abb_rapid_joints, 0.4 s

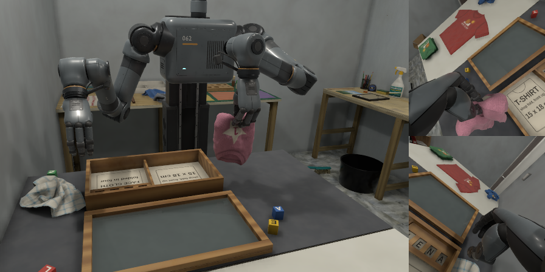R joints -6 20 26 129 33 -94 -8, 437 -438 198, -1 1 -100, 100 0 -1, 30, tips 17 24 124, 26 70 125, 6 70 125, -15 70 121. L joints 54 32 -48 115 61 -110 77, 468 -1 256, -50 -1 -87, -87 1 50, 0, tips 13 -37 123, 24 -51 125, 6 -54 126, -13 -48 121. Torso joints 726. Base. Camera 1278 -391 541, -88 31 -36, 32 95 4
T_ROB_R: MoveAbsJ [-5.5,19.9,26.2,128.8,33.0,-93.6,-7.5], vmax, fine, tool0;
T_ROB_R: g_MoveTo 30.2;
T_ROB_R: Set_thumb [17.0,23.6,123.7];
T_ROB_R: Set_index [25.6,70.4,124.9];
T_ROB_R: Set_middle [5.6,70.3,124.9];
T_ROB_R: Set_ring [-14.7,70.1,120.9];
T_ROB_L: MoveAbsJ [54.4,31.7,-47.7,114.6,61.4,-110.5,76.8], vmax, fine, tool0;
T_ROB_L: g_MoveTo 0.0;
T_ROB_L: Set_thumb [12.7,-37.5,123.4];
T_ROB_L: Set_index [23.8,-51.1,124.7];
T_ROB_L: Set_middle [5.6,-54.2,125.6];
T_ROB_L: Set_ring [-12.7,-48.2,120.8];
Set_torso [726.4];
Set_base [0.0,0.0,0.0];

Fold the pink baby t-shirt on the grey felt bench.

T_ROB_R: MoveAbsJ [-5.6,19.9,26.2,128.7,32.9,-93.4,-7.6], vmax, fine, tool0;
T_ROB_R: Set_thumb [16.9,23.3,124.0];
T_ROB_R: Set_index [25.7,70.6,124.6];
T_ROB_R: Set_middle [5.6,70.0,124.8];
T_ROB_R: Set_ring [-14.3,70.2,120.8];
T_ROB_L: MoveAbsJ [54.1,32.3,-47.9,115.3,61.4,-110.2,76.9], vmax, fine, tool0;
T_ROB_L: Set_thumb [20.3,-66.4,110.7];
T_ROB_L: Set_index [22.9,-35.1,117.2];
T_ROB_L: Set_middle [5.6,-43.7,120.4];
T_ROB_L: Set_ring [-12.2,-48.7,120.5];
Set_torso [727.3];
